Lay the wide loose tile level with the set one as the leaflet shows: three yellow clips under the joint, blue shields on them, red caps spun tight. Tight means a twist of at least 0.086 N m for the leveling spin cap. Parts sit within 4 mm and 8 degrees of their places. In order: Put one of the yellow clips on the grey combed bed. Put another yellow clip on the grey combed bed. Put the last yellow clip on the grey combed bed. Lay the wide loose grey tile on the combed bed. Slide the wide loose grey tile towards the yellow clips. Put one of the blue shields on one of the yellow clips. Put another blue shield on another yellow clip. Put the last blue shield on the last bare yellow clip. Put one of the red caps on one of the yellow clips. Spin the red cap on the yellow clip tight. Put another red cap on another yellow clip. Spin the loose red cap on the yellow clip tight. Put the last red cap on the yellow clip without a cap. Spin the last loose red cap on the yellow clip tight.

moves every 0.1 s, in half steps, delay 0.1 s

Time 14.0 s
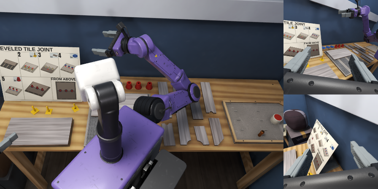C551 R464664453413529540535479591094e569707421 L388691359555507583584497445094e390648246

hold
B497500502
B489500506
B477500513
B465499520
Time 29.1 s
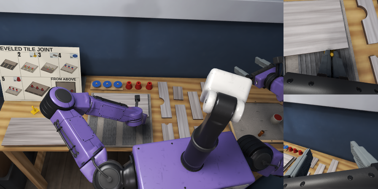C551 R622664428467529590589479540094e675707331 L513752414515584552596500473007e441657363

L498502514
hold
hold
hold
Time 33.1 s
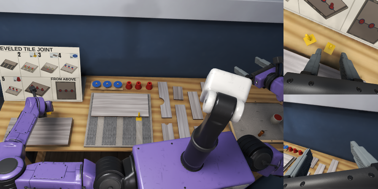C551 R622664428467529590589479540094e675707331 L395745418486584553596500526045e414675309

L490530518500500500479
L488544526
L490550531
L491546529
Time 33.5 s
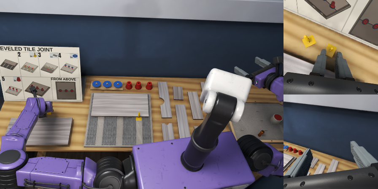C551 R622664428467529590589479540094e675707331 L393749420486584553596500526024e415671314

L495538525500500500500
L497524516
hold
hold
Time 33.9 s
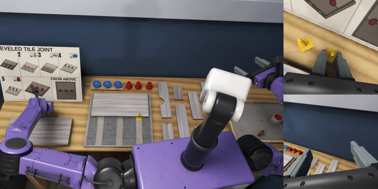C551 R622664428467529590589479540094e675707331 L392755424486584552596500526024e416669322

L499500502500500500476
hold
hold
hold
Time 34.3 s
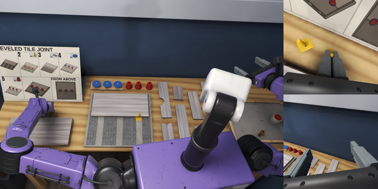C551 R622664428467529590589479540094e675707331 L392755424486584552596500526007e416669323

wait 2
L504466498
L515436497
L552426492
L594442486500498500500
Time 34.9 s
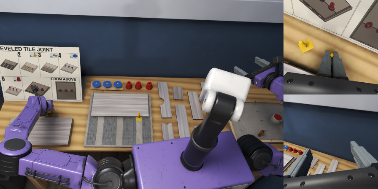C551 R622664428466529590589479540094e675707331 L393750424486584553596500526007e416669321

L628468481
L643484481500496500500
L650494479
L653498479500496500500
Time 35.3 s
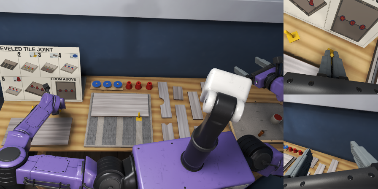C551 R622664428467529590589479540094e675707331 L411744421485584552596500528007e415668315

L654498477
L653496479500496500500
L651496477
L651498477
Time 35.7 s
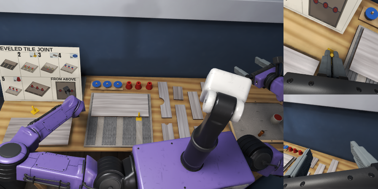C551 R622664428467529590589479540094e675707331 L435744418483584552595500530007e416665316

L653498476498498499500
L651498477
L653498476500496497500
L651500477
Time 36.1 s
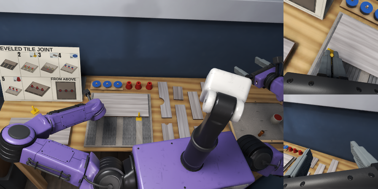C551 R622664428467529590589479540094e675707331 L458744414483584551595501531007e419658328

L650502479501496498500
L642506479
L615524483
L580540487
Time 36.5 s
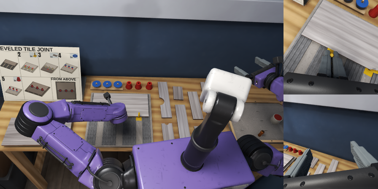C551 R622664428467529590589479540094e675707331 L480744411482584551594500533007e428652345

L545538491
hold
L507510498
hold
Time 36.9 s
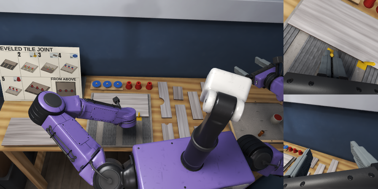C551 R622664428467529590589479540094e675707331 L488749410482584551594500533007e435654355

hold
hold
L497508503
L498514506500498500500
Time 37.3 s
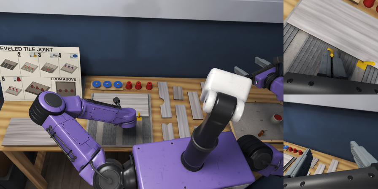C551 R622664428466529590589479540094e675707331 L488749410482584551594500533007e435654356

L498520506
L499518504
hold
hold
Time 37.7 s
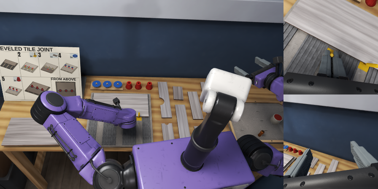C551 R622664428467529590589479540094e675707331 L488752410482584551594500534007e436655357

L500502500
hold
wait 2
L499500510
L498500517
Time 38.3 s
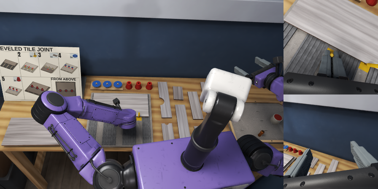C551 R622664428466529590589479540094e675707331 L488753411482584551594500534007e436656357

L498500524
L499500526
L499500528
L501500527
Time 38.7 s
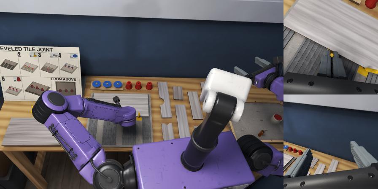C551 R622664428467529590589479540094e675707331 L488753414482584551594500534007e436656358

L500500521
hold
hold
hold
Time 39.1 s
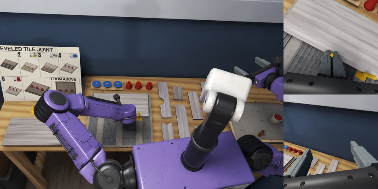C551 R622664428466529590589479540094e675707331 L488753417482584551594500534007e437657359

hold
L499500502500500500517
hold
L499500502
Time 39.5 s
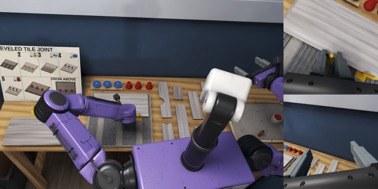C551 R622664428466529590589479540094e675707331 L488753417482584551594500534024e437657359

hold
L500494500
L500466500
L493438502498502499503
L462430507492504493500
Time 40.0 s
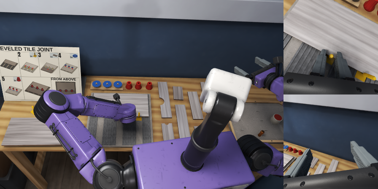C551 R622664428467529590589479540094e675707331 L488752417482584551594500534024e437656359

L427442514484508488500
L392464521477510483500
L374480524476514479505
L365492521481514476500
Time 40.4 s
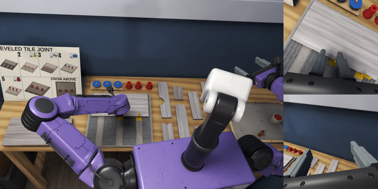C551 R622664428466529590589479540094e675707331 L480742419487588546595498531027e429653348

L364498517487516475503
L363502509495516478500
L361504502501516480503
L359506495507514482500
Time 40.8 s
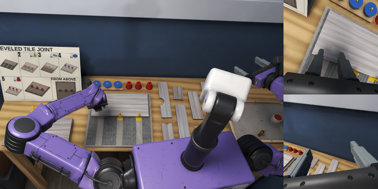C551 R622664428466529590589479540094e675707331 L459741422502592538596488524035e420660333

L357508491513514485500
L359508486516514490500
L357508482520512496505
L357504480519512503500
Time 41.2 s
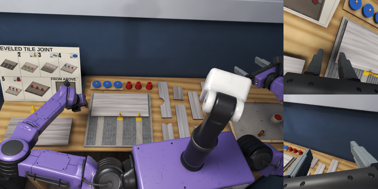C551 R622664428466529590589479540094e675707331 L437742421513590542596478516038e415669319

L355502478518512507500
L355498478516512512500
L354496480515510516500
L353494481513510519500
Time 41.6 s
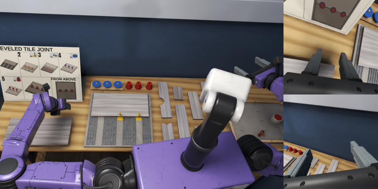C551 R622664428466529590589479540094e675707331 L415743418515585550598479507043e414677309

L353492481510510522500
L351490483509510523500
L354492485508508525500
L375508501507506522500
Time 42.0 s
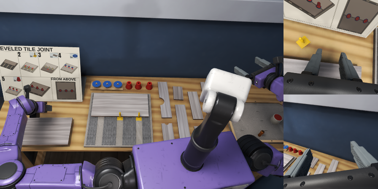C551 R622664428466529590589479540094e675707331 L392741415509583555599489501043e414678308

L403526514506504518500
L442530519502502513500
hold
hold
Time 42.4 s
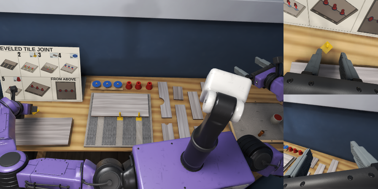C551 R622664428467529590589479540094e675707331 L376744416503582557600499497043e414675315

hold
L500500500
hold
hold
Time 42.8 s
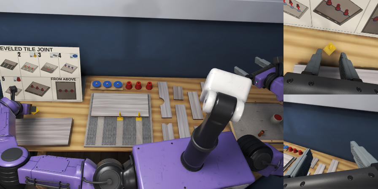C551 R622664428466529590589479540094e675707331 L374745417501582557600500498043e415674317

L499516510500500500497
L498532517500502500481
L498546527
L498550533
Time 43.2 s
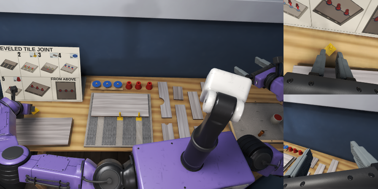C551 R622664428467529590589479540094e675707331 L374746418501582557600500497024e415674319

L499546531
L501536527
L501524517
hold
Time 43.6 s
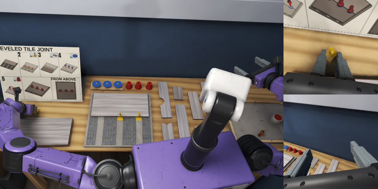C551 R622664428467529590589479540094e675707331 L374754423502582557600500497024e416676327

hold
L500500500501498498476
hold
L498500499
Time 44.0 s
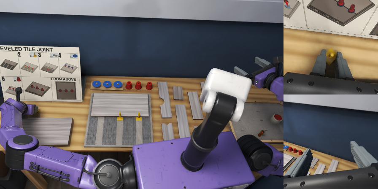C551 R622664428467529590589479540094e675707331 L374755424502582557600500497012e416677329

L500500500500500500500
hold
hold
L503468500
L513438498500498500500
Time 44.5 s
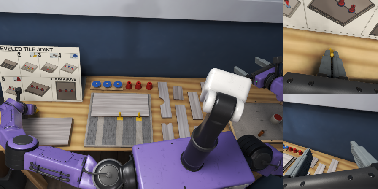C551 R622664428467529590589479540094e675707331 L374755424502582557600500497007e416677328

L543424492500490500500
L581434485500482500500
L616456481500476500500
L638474481500472500500
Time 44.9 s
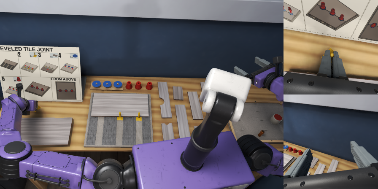C551 R622664428466529590589479540094e675707331 L381745422498582557600500503007e415673321

L645484482500470500500
L646488483500468500500
L645488482501468498500
L645490482503468500500
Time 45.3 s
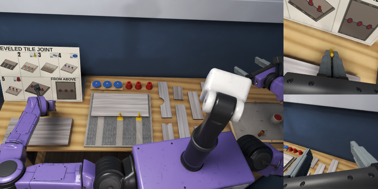C551 R622664428467529590589479540094e675707331 L402743419489582556598500518007e414676308

L645492479503468500500
L643494478502468501500
L643498478500468500500
L643502475500468500500
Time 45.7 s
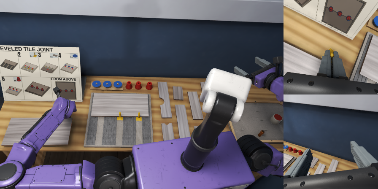C551 R622664428467529590589479540094e675707331 L424742416480582554594500535007e414678307

L644504476498470499500
L643506475500470497500
L641510477501470498500
L633520477501472498500
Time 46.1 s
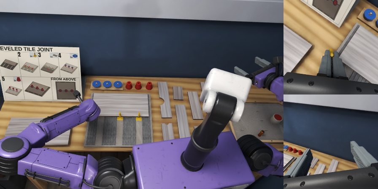C551 R622664428467529590589479540094e675707331 L446742412471582550587500550007e416664320

L605534482500478500500
L574548487498484499500
L539540491
L517526496
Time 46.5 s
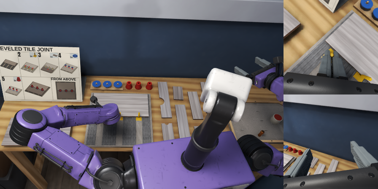C551 R622664428467529590589479540094e675707331 L462747410465582546580501560007e424657340

hold
L500502500501500498500
hold
L500500500
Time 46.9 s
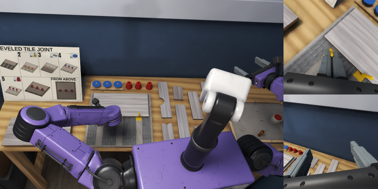C551 R622664428467529590589479540094e675707331 L463749409465582546579500561007e425658344

L500502500
L499508502
L499514504
L499518504
L499518504
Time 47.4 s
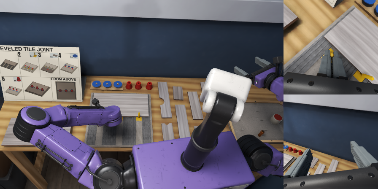C551 R622664428467529590589479540094e675707331 L463750409465582546579500561007e425658344

L500512503
hold
hold
hold
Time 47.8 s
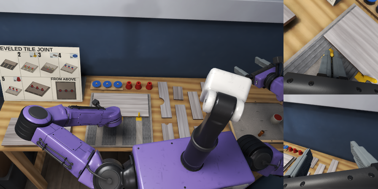C551 R622664428467529590589479540094e675707331 L463752410465582546579500561007e426659345

L499500507
L500500516
L499500523
L499500528
L499500528
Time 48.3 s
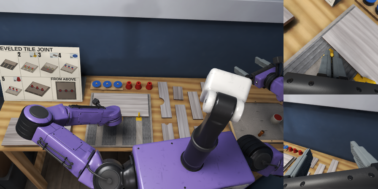C551 R622664428467529590589479540094e675707331 L463752412465582546579500561007e426659346

L499500528
L499500520
hold
hold
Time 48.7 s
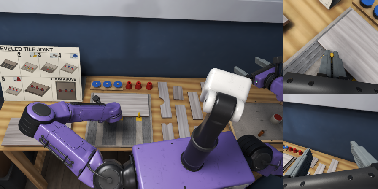C551 R622664428467529590589479540094e675707331 L463752416465582546579500561007e428659348

hold
L500500503502500501517
hold
hold
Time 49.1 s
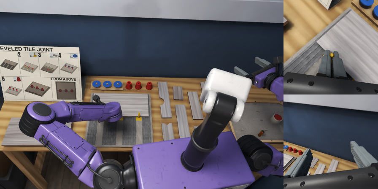C551 R622664428466529590589479540094e675707331 L463752416465582546579500561022e428659349

hold
L498494499
L498464499501500498500
L496434502505500497500
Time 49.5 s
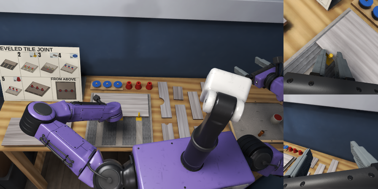C551 R622664428467529590589479540094e675707331 L463752417465581546579500561024e428659349

L489426506518502492500
L481438510530504486500
L474460515541508483500
L470474516545510481500
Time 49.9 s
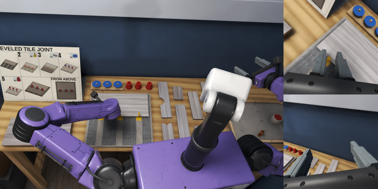C551 R622664428466529590589479540094e675707331 L462743417468579552580493560024e424658341

L469480515548510481500
L469482508547508479497
L469484499548508478500
L467484490546510474500
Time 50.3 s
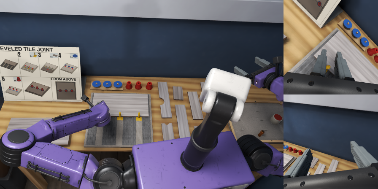C551 R622664428466529590589479540094e675707331 L457739420479567571581471552021e417667325

L463486473545510470500
L460486455540510466500
L457490434535508462500
L451494413531506458500
